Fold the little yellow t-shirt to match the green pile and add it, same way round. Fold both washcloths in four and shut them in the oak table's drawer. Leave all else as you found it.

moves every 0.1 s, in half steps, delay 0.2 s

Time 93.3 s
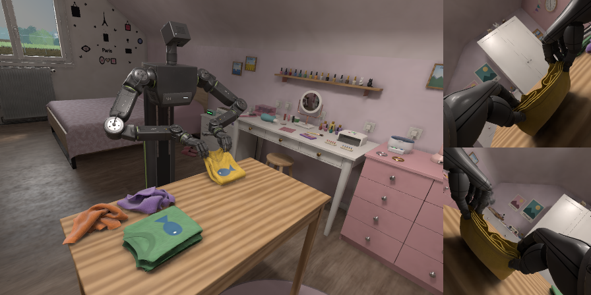C522 R494619518551580469568440458003t513533605i518550606m503547608r489539602l477541592e383592519 L519619540525580445467560573003t513468605i517452607m503452606r489461603l476460591e541580643

hold
hold
hold
hold
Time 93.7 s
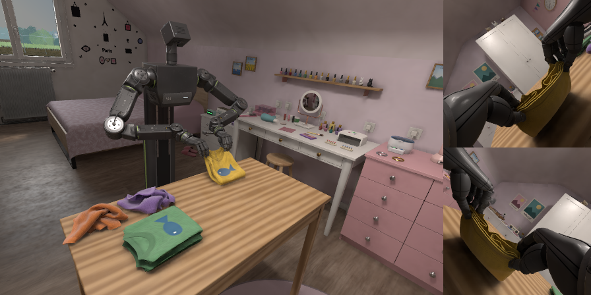C522 R494618518550581469569441458003t513533605i518550606m503547608r489539602l477541592e384591518 L519618539524581446467559574003t513468605i517452607m503452606r489461603l476460591e541579642

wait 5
R503488497501500504500 L503488497502500501500
R508478492503500505500 L508478492505500503500
R515464486505500509500 L512464484509500504500
R518456481506500509500 L516456481511500503500
R521448478507500511500 L518448476512502505500
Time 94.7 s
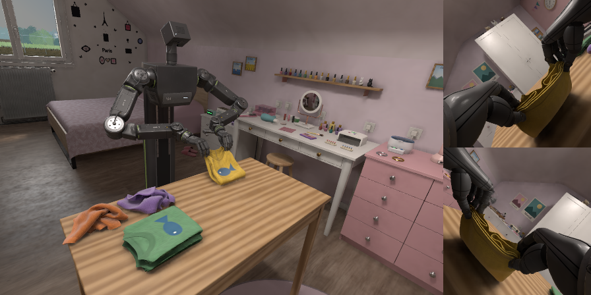C522 R495617517549582470570442457003t513533605i518550606m503547608r489539602l477541592e384591517 L520617539524582447466558574003t513468605i517452607m503452606r489461603l476460591e542579642

R522442475508498512500e535458462 L522442475514502507500e524452473
R524436473508498514500e539452459 L524436473514502507500e525446470
R526432472508498514500e540448458 L526432472516502506500e524440467
R527428470509498516500 L527428470516502506500e522440465
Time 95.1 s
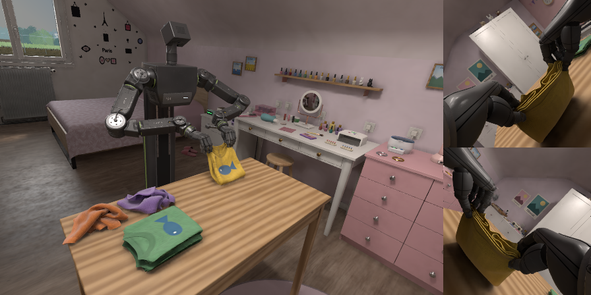C522 R498609513544586473573448456003t513533605i518550606m503547608r489539602l477541592e389586513 L523609535521586453465551578003t513468605i517452607m503453606r489461603l476460591e545573639

R529424469510498516500 L527426468517502508500e520438466
R529422469509498516500 L527424468515500508500
R529422469508500514500 L527422468514500507500
R527422470508500512500 L529422467514500507500
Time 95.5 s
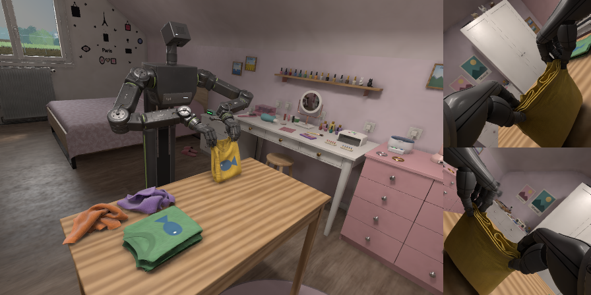C522 R503598508537590478578457454002t513533605i518550606m503547608r489539602l477541592e395578506 L527598530517590461464543583003t513468605i517452607m503453606r489461603l476460591e548564634

R527424470507500511500 L527424468514500505500
R527426470507500511500 L527426470512500505500
R526430472507500511500l500499500 L525430470512500505500
R524434475505500511500 L524434473510500506500e503448472
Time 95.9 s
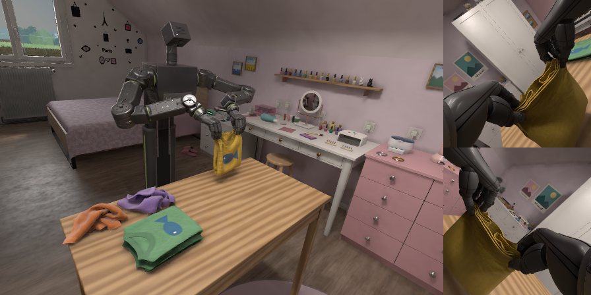C522 R507587503530594482581465452002t513533605i518550606m503547608r489539602l477541592e402570502 L532587525514594468463535586003t513468605i517452607m503453606r489461603l476460591e550555629

R521438478505500509500 L520438476509500504500e501450473
R520446480504500507500 L518444481507500504500e497462474
R514454484503500505500e525454491 L514452484507500502500e496470478
R510468489 L508468490
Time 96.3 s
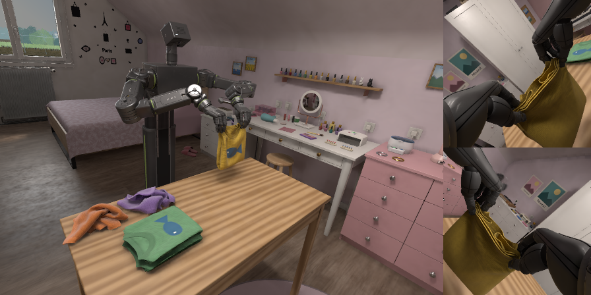C522 R511577499525596485583471451002t513533605i518549606m503546608r489539602l476540592e409563500 L536577521511596474462529588003t513468605i517452607m503453606r489461603l476460591e551547624

R503482495501500502500
hold
hold
hold
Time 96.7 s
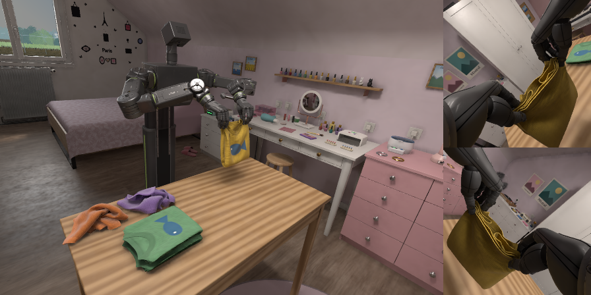C522 R513572497523597487583474451002t513533605i518549606m503546608r489539602l476540592e412557499 L537572519510597476462526589003t513468605i517452607m503453606r489461603l476460591e550544621

hold
B500498500
B500493500
L498498501 B501486500
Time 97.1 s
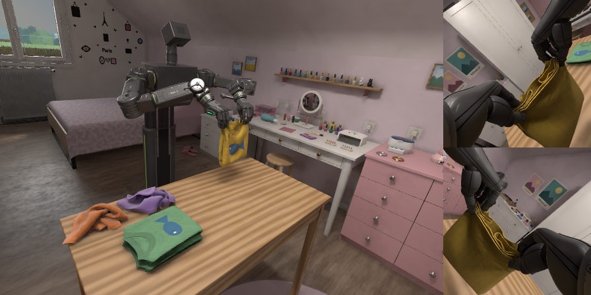C522 R513572497522597487583474451002t513533605i518549606m503546608r489539602l476540592e412557499 L537572519510597476462526589003t513468605i517452607m503453606r489461603l476460591e550543621

B502478500
B502469500
B502462501
B503455501
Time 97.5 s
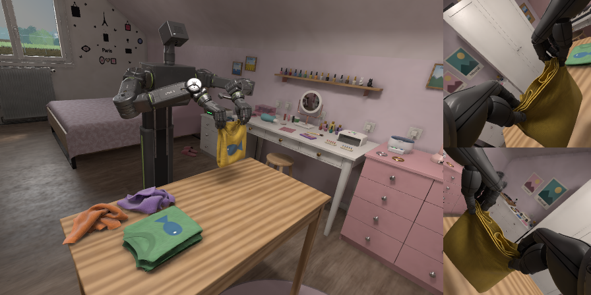C522 R509572493522597486583474451002t513533605i518549606m503546608r489539602l476540592e408557495 L533572515510596476462526589003t513468605i517452607m503453606r489461603l476460591e547543618

B504450500
B504444500
B504439501
B504434501
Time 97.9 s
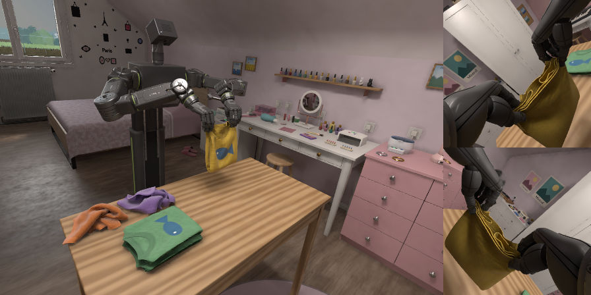C522 R495572479522597486583474451002t513533605i518549606m503546608r489539602l476540592e396557483 L520572501510596476462526589003t513468605i517452607m503453606r489461603l476460591e534543605

R496498499 B504431500
B504429500
B505428501
B505427501
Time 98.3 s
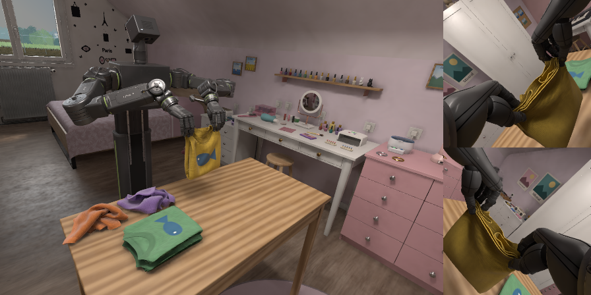C522 R476572460522597487583474451002t513533605i518549606m503546608r489539602l476540592e377557464 L500572482511597476461526588003t513468605i517452607m503453606r489461603l476460591e515543587

B505427501
B505427501
B505429501
B504432500
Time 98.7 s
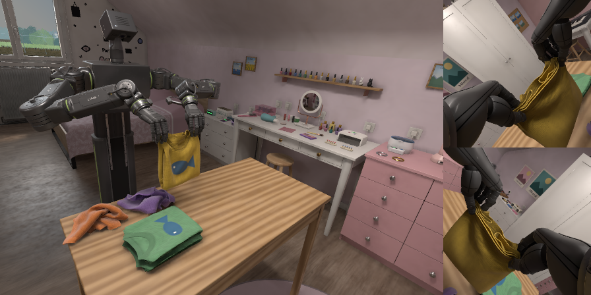C522 R455572438522597487583474451002t513533605i518549606m503546608r489539602l476540592e357557443 L480572460511597476461526588003t513468605i517452607m503453606r489461603l476460591e494543566

B504436500
B504440500
B504445501
B503451501
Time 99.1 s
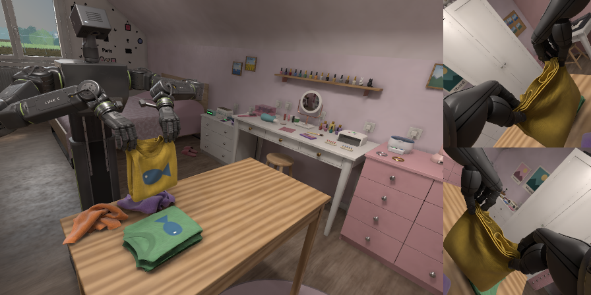C522 R435572419523596487583474451002t513533605i518549606m503546608r489539602l476540592e337557423 L460572441511597476461526588003t513468605i517452607m503453606r489461603l476460591e474543546

B503458501
B502465500
B502472500
B501479500
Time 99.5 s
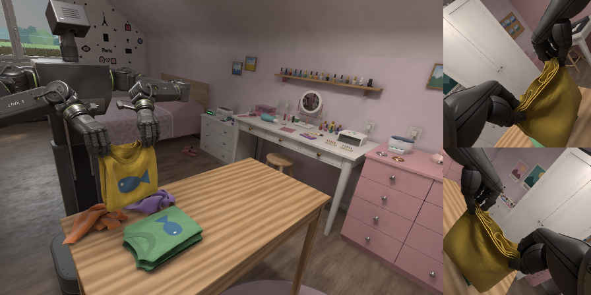C522 R422572405523596487583474452002t513533605i518549606m503546608r489539602l476540592e323557408 L446572427511597476461526588003t513468605i517452607m503453606r489461603l476460591e460543531

B501487500
hold
hold
hold
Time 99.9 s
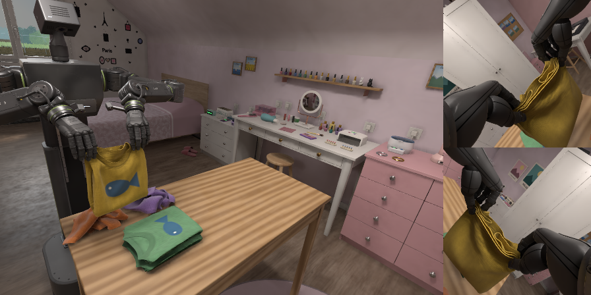C522 R416572399523596487583474452002t513533605i518549606m503546608r489539602l476540592e316557401 L441572421511597476461526588003t513468605i517452607m503453606r489461603l476460591e453543525

hold
hold
hold
hold
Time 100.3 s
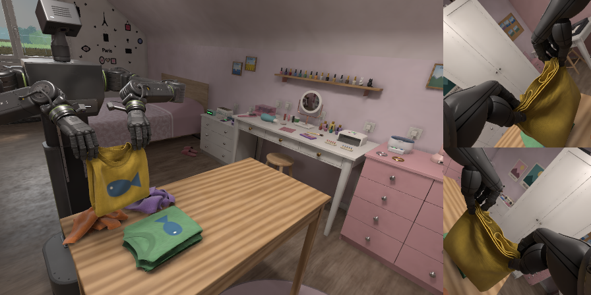C522 R417572400522597487584474452002t513533605i518549606m503546608r489539602l476540592e316557401 L442572422511596476461526588003t513468605i517452607m503453606r489461603l476460591e453543524

hold
hold
B500498502
B500492507
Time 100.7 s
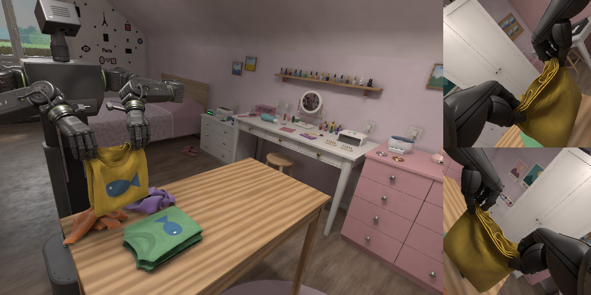C522 R417572400523597487583474452002t513533605i518549606m503546608r489539602l476540592e316557401 L441572422511597476461526588003t513468605i517452607m503453606r489461603l476460591e453543524

B501483515
B502473524
B503465531
B503457538
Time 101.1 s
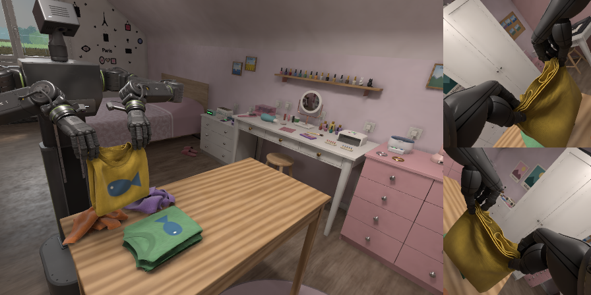C522 R418572400523597487585474454002t513533605i518549606m503546608r489539602l476540592e316557399 L442572423511596476458526587003t513468605i517452607m503453606r489461603l476460591e451543525

B504451544
B505444549
B505439554
B506435558
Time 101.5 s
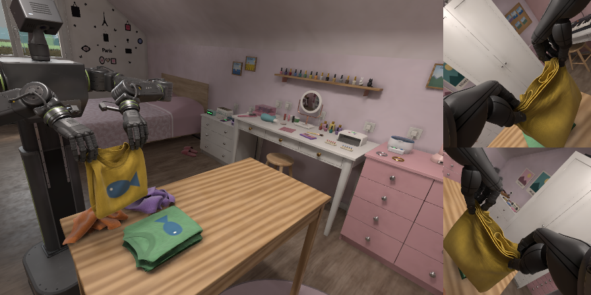C522 R418572397524597490589474464002t513533605i518549606m503546607r489539602l476540592e318557386 L439572422514596478449526582003t513468605i517452607m503453606r489461603l476460591e439543525

B507432561
B507429563
B507428564
B507428564
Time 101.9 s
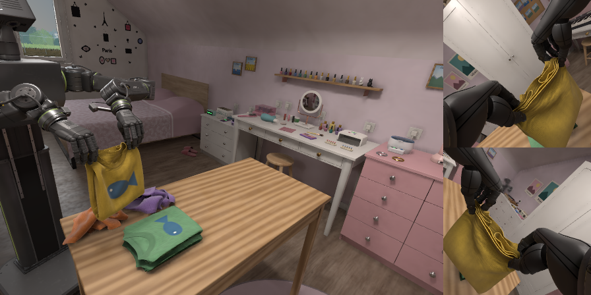C522 R420572393526597494594474479002t514533605i518549606m503546607r489539602l476540592e323557366 L437572421517596480436526572003t513468605i517452607m504453606r489461603l476460591e419543523

B507430563
B507432561
B507436558
B506440554
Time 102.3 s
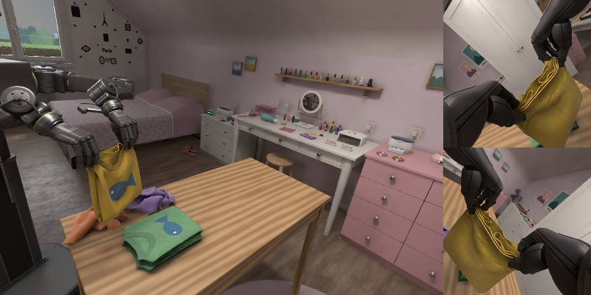C522 R423572389526597499596474497002t514533605i518549606m503546607r489539602l476540592e332557345 L434572420521597484424526559003t513468605i517452607m504453606r489461603l476460591e398543517

B505445549
B503452543
B503459536
B502467529
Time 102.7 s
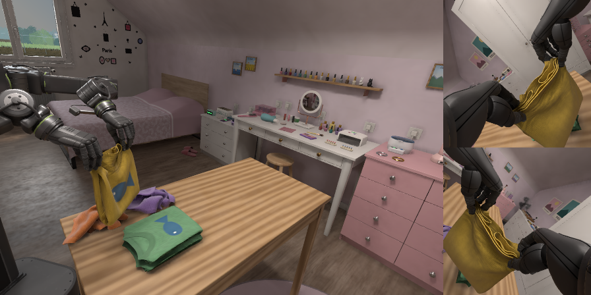C522 R426572387526597503596474511002t514533605i518549606m503546607r489539602l476540592e343557329 L432572419523597487416526547003t513468605i517452607m504453606r489461603l476460591e382543509

B502475522
B501484514
B500492507
B501495505
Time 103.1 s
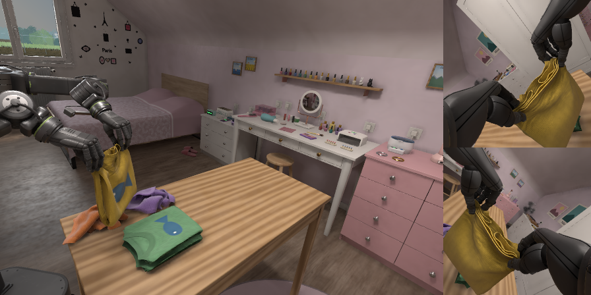C522 R427572385526597505595474519002t514533605i518549606m503546607r489539602l476540592e350557321 L431572418524597489412526541003t513468605i517452607m504453606r489461603l476460591e373543504

B503490509
B507481517
B510471524
B513462531
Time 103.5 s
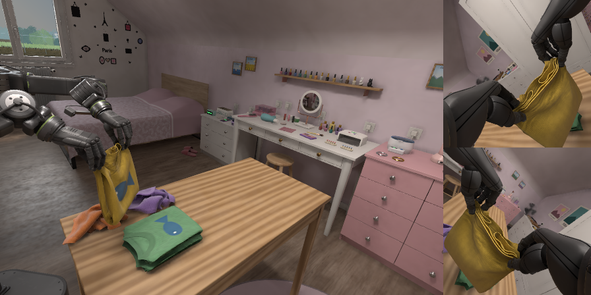C522 R428572387526597505594474521002t514533605i518549606m503546607r489539602l476540592e353557319 L431572419524596489412526538003t513468605i517452607m504453606r489461603l476460591e371543502

B515455538
B518449544
B521444548
B523439552
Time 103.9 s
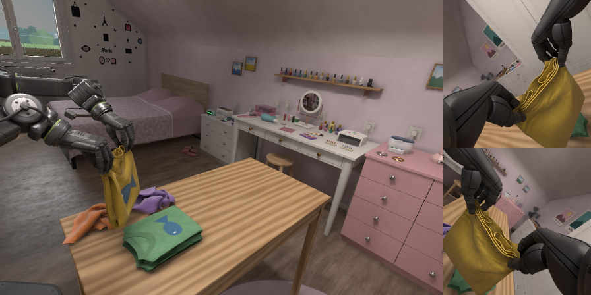C522 R435572383525597508592474530002t515533605i518549606m503546607r489539602l476540592e364557310 L435572416525597492408526530003t513468605i517452607m504453606r489461603l476460591e367543494

B524435556
B525432559
B526431560
B526431559
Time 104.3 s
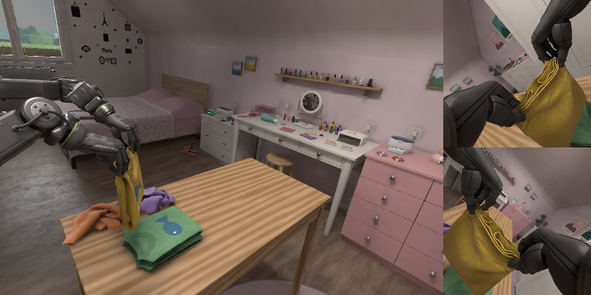C522 R446572381523597511586474543002t515533605i518549606m503545607r489539602l476540592e386557299 L441572414526597496405526516003t513468605i517452607m504453606r489461603l476460591e362543482

B526432559
B525433557
B524436555
B522441551
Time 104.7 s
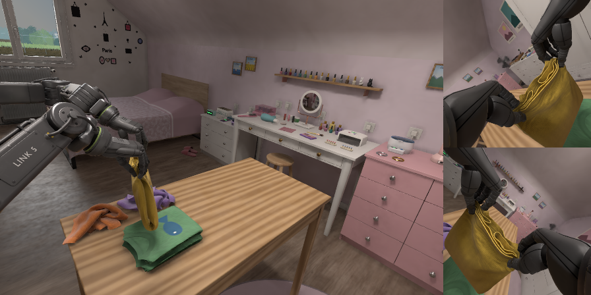C522 R458572381521597515578474557002t515533605i518549606m504545607r489539602l476540592e413557290 L447572412526597500403526499003t513468605i517452607m504453606r489461603l476460591e358543465

B520446547
B517452542
B515458536
B512466529
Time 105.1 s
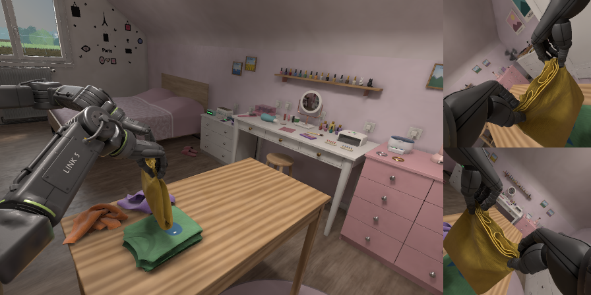C522 R468572382519597518569474568002t515533605i518549606m504545607r489539602l476540592e438557285 L453572411526597504405526486003t513468605i517452607m504453606r489461603l476460591e357543451

B509475521
B505484514
B503492507
hold
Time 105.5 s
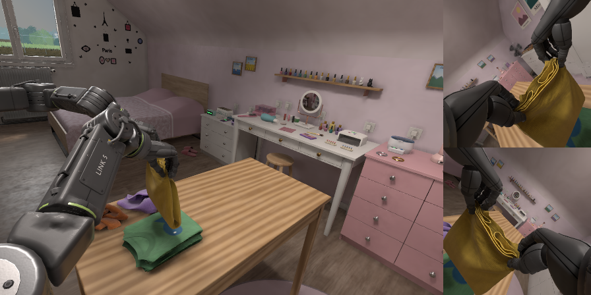C522 R474572383517597520563474573002t515533605i518549606m504545607r489539602l476540592e453557285 L457572411525597506406526478003t513468605i517452607m504453606r489461603l476460591e358543443

hold
hold
hold
hold
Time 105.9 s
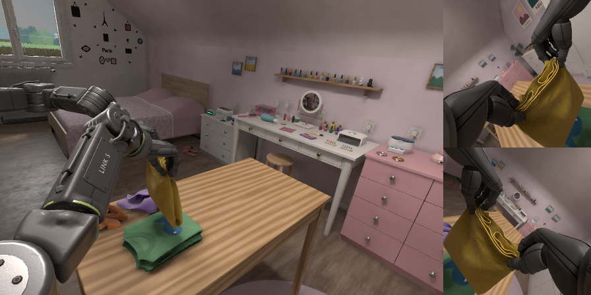C522 R474572384517597520563474573002t515533605i518549606m504545607r489539602l476540592e455557285 L456572412525596506406526477003t513468605i517452607m504453606r489461603l476460591e358543442

hold
hold
hold
hold
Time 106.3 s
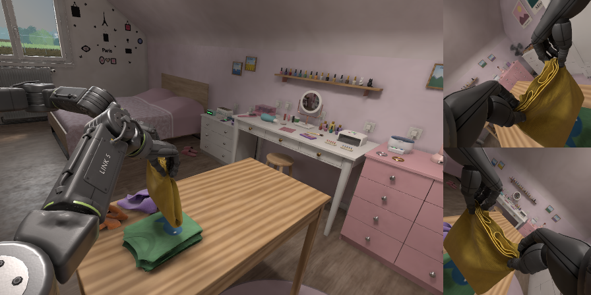C522 R474572384517597520563474573002t515533605i518549606m504545607r489539602l476540592e455557285 L457572412525597506406526477003t513468605i517452607m504453606r489461603l476460591e358543442

hold
hold
hold
hold
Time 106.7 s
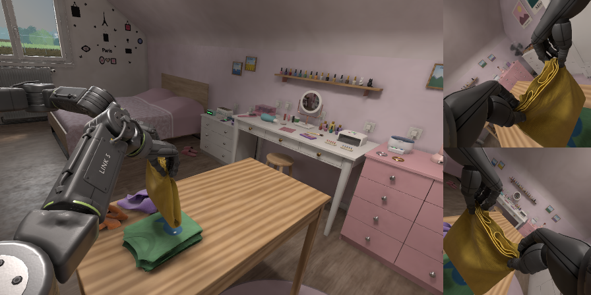C522 R474572384517597520563474573002t515533605i518549606m504545607r489539602l476540592e455557285 L457572412525597506406526477003t513468605i517452607m504453606r489461603l476460591e358543442

hold
hold
hold
hold
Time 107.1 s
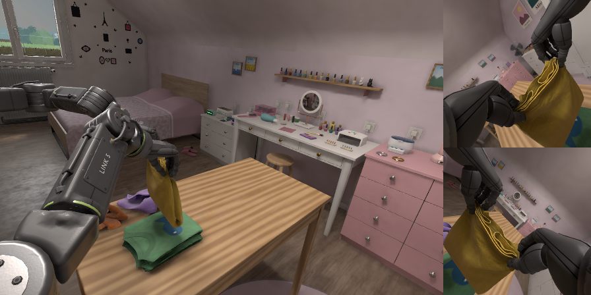C522 R474572384517597520563474573002t515533605i518549606m504545607r489539602l476540592e455557285 L457572412525597506406526477003t513468605i517452607m504453606r489461603l476460591e358543442

hold
hold
hold
hold
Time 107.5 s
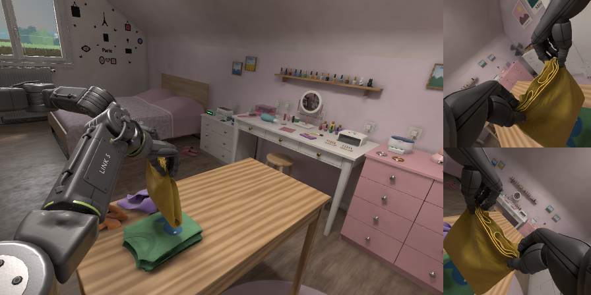C522 R474572384517597520563474573002t515533605i518549606m504545607r489539602l476540592e455557285 L457572412525597506406526477003t513468605i517452607m504453606r489461603l476460591e358543442

R506498507500498500500 L503498505500498500500
R514498513500496500500 L511498511500496500500
R524498520500494500500 L519500518500494500500
R530500525502494499500 L522500519500492500500
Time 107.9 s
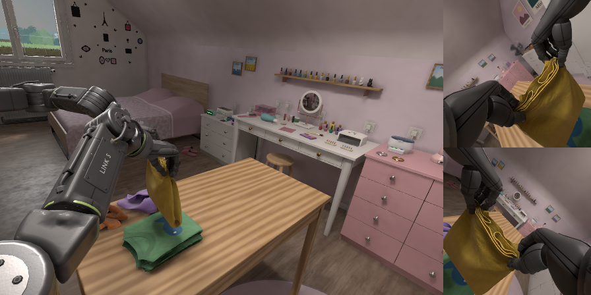C522 R474572384517597520562474574002t515533605i518549606m504545607r489539602l476540592e455557285 L457572412525597506406526477003t513468605i517452607m504453606r489461603l476460591e358543442

R533500529502492499500 L525502522501492498500
R533502530502492499500t499519492 L525502524501490498500
R535502530501492498500 L525504524501490498500
R534504532502492499500 L526504526500488500500
